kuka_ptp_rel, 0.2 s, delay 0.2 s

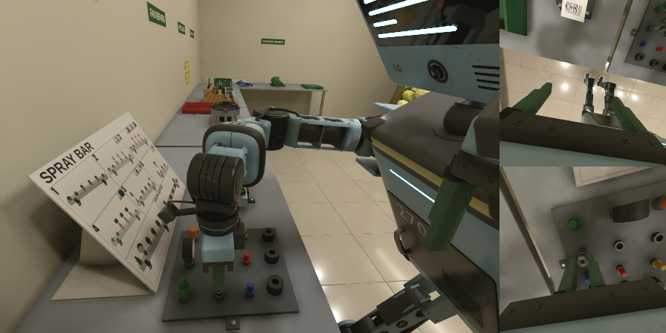R joints 124 7 -91 79 94 -91 71, 530 17 921, 0 0 -100, 1 -100 0, 19. L joints 153 56 -74 124 132 -113 79, 317 245 1147, 0 0 -100, 0 -100 0, 110. Torso joints 368. Base. Camera 521 351 1303, -11 -90 -42, -99 10 4

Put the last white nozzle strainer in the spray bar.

R: PTP_REL {A1 2.12, A2 6.17, A3 0.69, A4 5.62, A5 2.18, A6 -1.49, A7 -0.26}
R: GRIP(15.2)
L: PTP_REL {A1 -0.09, A2 0.03, A3 -0.04, A4 0.03, A5 -0.08, A6 0.04, A7 -0.05}
